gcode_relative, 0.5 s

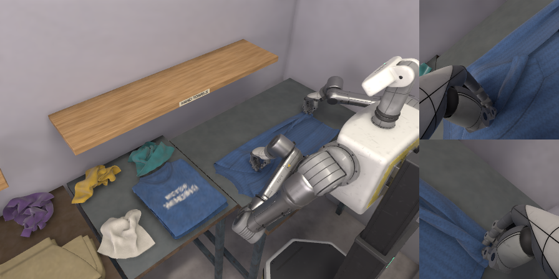R 553 -457 32, -11 0 -99, 99 0 -11, 0, tips 19 52 130, 25 65 135, 6 62 134, -11 59 131. L 435 53 35, -9 0 -100, -100 0 9, 0, tips 19 -53 130, 18 -66 136, 6 -60 134, -11 -57 131. Base. Camera -201 887 1139, 57 -47 -67, -63 -77 0

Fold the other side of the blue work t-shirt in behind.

T1 G91 G1 X-2.9 Y-0.2 Z-3.2
